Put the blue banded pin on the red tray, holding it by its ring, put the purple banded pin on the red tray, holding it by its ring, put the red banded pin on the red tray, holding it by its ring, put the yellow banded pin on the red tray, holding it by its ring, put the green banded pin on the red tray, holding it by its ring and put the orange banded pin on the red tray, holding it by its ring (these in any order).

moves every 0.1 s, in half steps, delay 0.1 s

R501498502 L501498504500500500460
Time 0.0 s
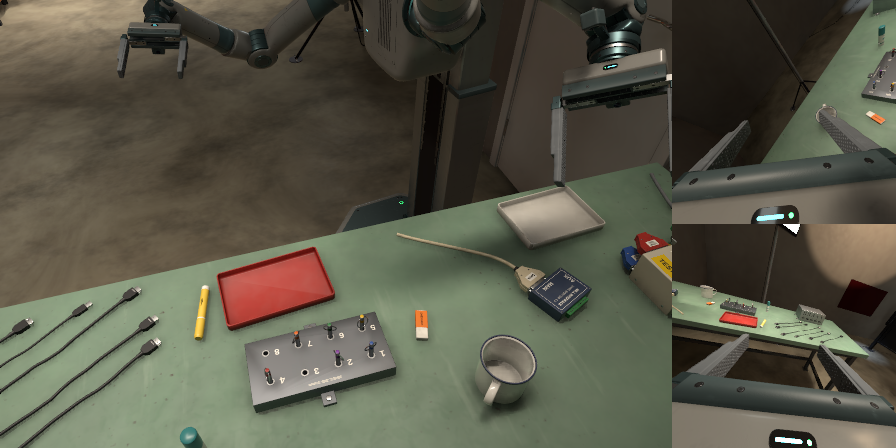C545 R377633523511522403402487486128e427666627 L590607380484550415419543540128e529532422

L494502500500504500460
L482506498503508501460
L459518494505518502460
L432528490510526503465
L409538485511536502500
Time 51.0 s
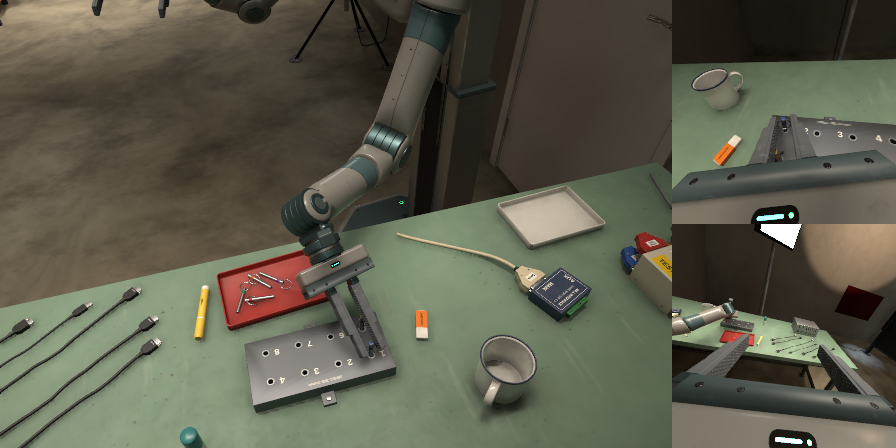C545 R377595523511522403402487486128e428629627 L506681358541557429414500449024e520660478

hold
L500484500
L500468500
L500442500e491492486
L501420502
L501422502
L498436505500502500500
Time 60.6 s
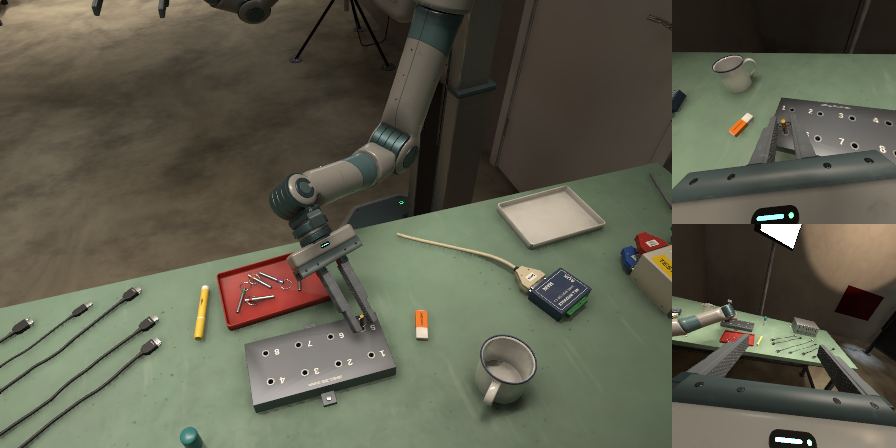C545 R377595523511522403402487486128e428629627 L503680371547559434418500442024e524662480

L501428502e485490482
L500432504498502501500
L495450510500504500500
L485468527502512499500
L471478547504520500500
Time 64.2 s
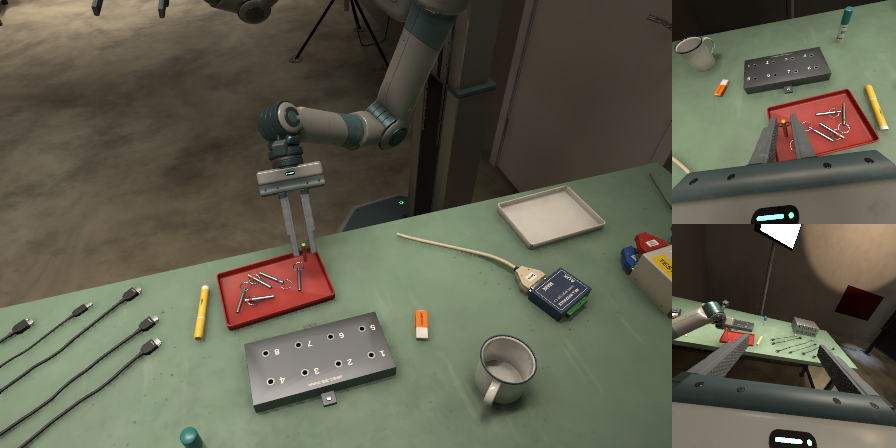C545 R377595523511522403402487486128e428629627 L474677410520571433404500472024e519663506

L510544470501492502500
L516536462505498502500
L519530459513500506500
L516524458523500509500
L514526463530500510500
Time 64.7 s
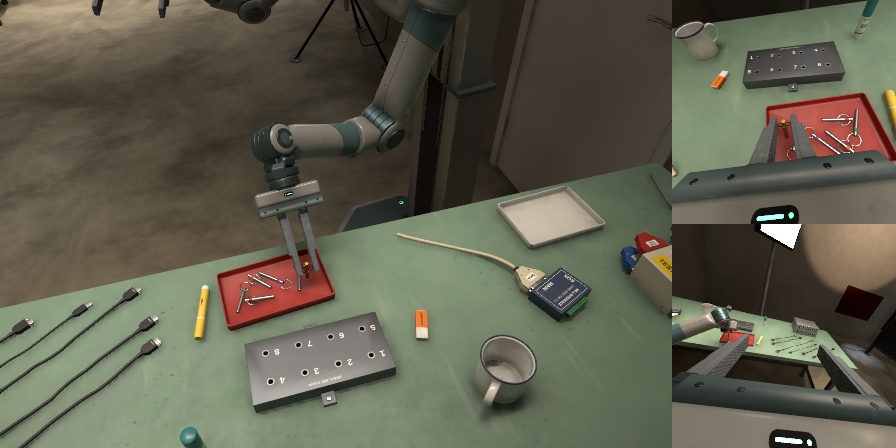C545 R377595523511522403402487486128e428629627 L477684403522574436406500467024e519663501

L511524468530500510500
L509522477525500510500e486492456
L508518486517500506500
L506516493510500503511
hold
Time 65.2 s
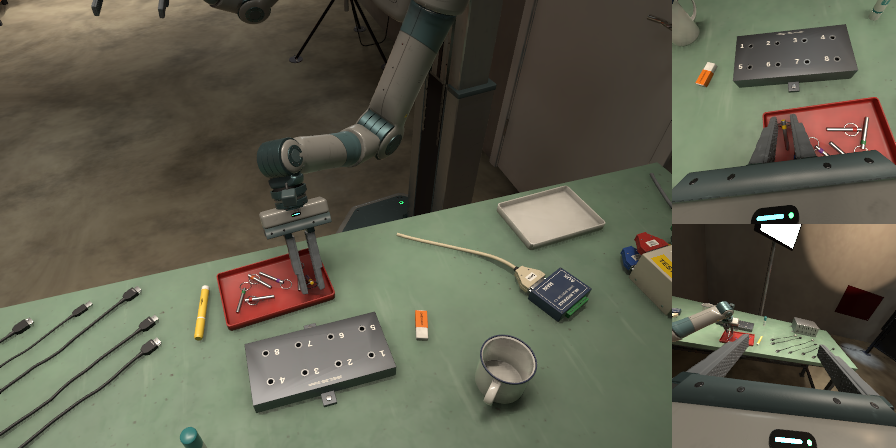C545 R377595523511522403402487486128e428629627 L478689398518585450406500466024e516662493

hold
L502500499
hold
hold
L502490499
L502478499
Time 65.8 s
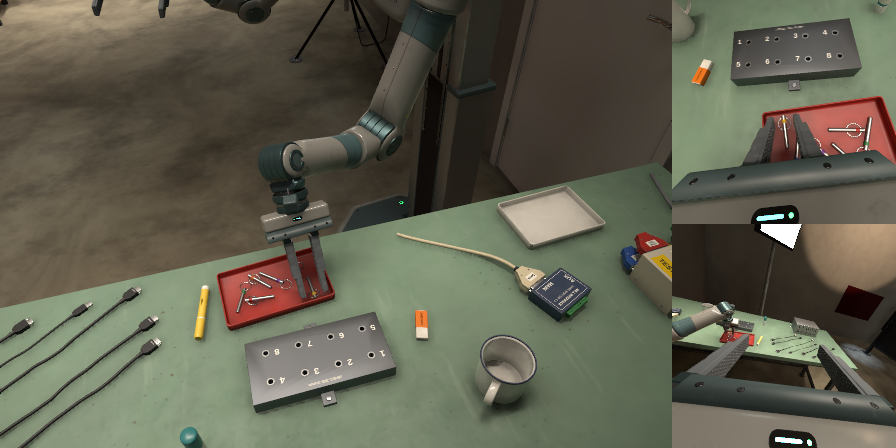C545 R377595523511522403402487486128e428629627 L478690397518585451406500467035e516662493

L501456497498500501500e469488509
L503434497496500500540e459484511
L505410492489500498540
L510394486483500494540
L511388479477500491525
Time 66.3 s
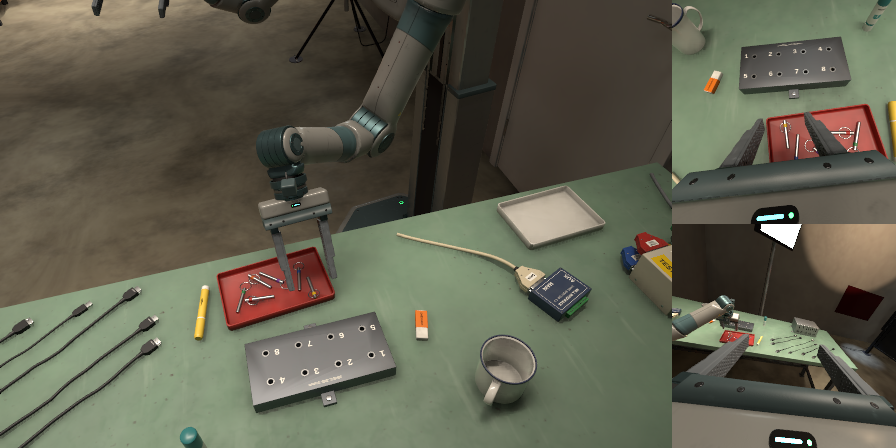C545 R377595523511522403402487486128e428629627 L479677396518583447406499467090e511659494

L510392477477500491500
L509414479480498493500
L507436485485498495500
L503464492e486492497
L503482497e490494502
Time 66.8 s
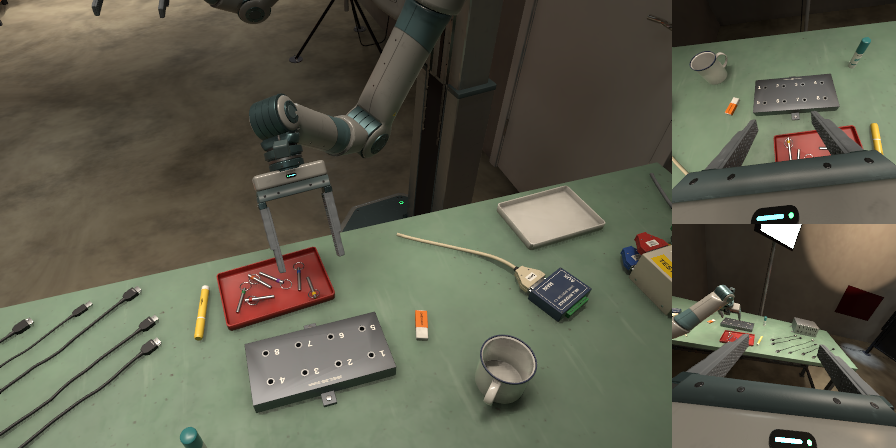C545 R377595523511522403402487486128e428629627 L480661393522575437406500466100e508658491

Le493496503
hold
hold
hold
hold
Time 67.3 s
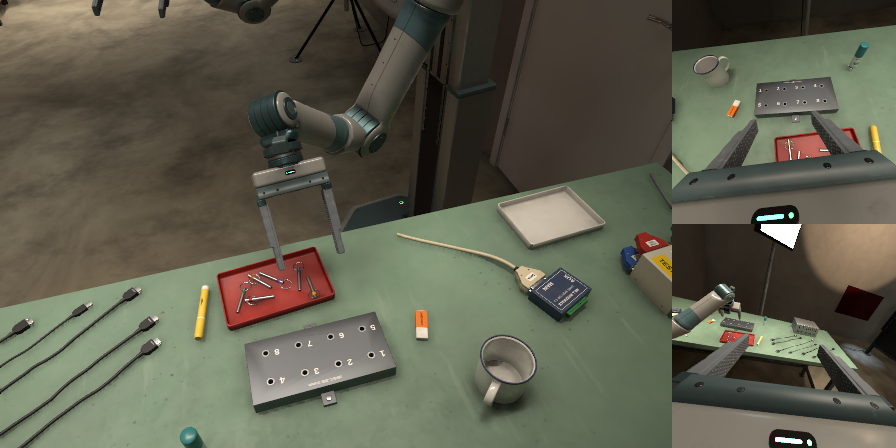C545 R377595523511522403402487486128e428629627 L480660392522574437406500466100e507657492

hold
hold
hold
hold
hold
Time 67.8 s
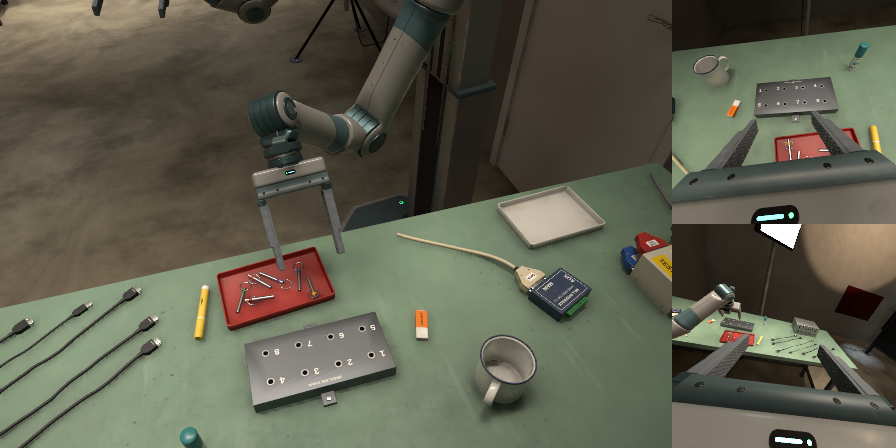C545 R377595523511522403402487486128e428629627 L480660392522574437406500466100e507657492

done
